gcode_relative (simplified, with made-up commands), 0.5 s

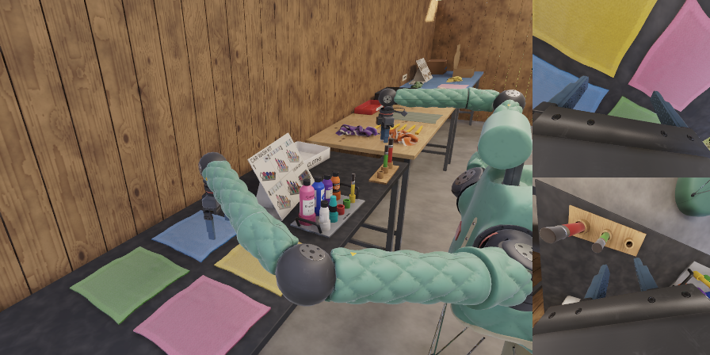R 406 -764 216, 1 1 -100, -31 95 1, 44. L 888 175 183, 0 0 -100, 0 100 0, 110. Base. Camera 401 1067 774, 31 -87 -39, -95 -32 -5

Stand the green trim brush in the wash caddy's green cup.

T1 G91 G1 X-14.3 Y-41.4 Z-70.9
